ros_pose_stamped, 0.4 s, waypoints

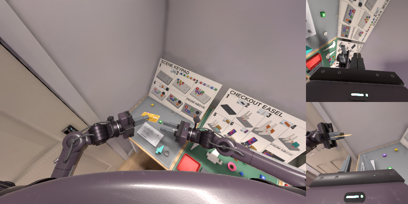R 381 -56 184, 38 91 -16, 83 -41 -39, 36. L 389 33 256, 46 -86 -22, 42 0 91, 0. Base. Head 0 54. Camera 128 0 752, 58 0 -81, 0 -100 0
right_pose: {position: {x: 0.3811, y: -0.0563, z: 0.1840}, orientation: {x: -0.705, y: -0.287, z: -0.456, w: 0.462}}
right_gripper: {position: 0.0360}
left_pose: {position: {x: 0.3887, y: 0.0328, z: 0.2558}, orientation: {x: 0.708, y: 0.328, z: 0.033, w: 0.625}}
left_gripper: {position: 0.0000}
base: {forward: 0.0000, left: 0.0000, turn_left: 0.000}
head: {pan: 0.002, tilt: 0.948}

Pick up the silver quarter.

right_pose: {position: {x: 0.3967, y: -0.0626, z: 0.1783}, orientation: {x: -0.778, y: -0.164, z: -0.346, w: 0.499}}
right_gripper: {position: 0.0400}
left_pose: {position: {x: 0.3873, y: 0.0320, z: 0.2563}, orientation: {x: 0.708, y: 0.328, z: 0.034, w: 0.624}}
left_gripper: {position: 0.0004}
base: {forward: -0.0002, left: -0.0001, turn_left: 0.000}
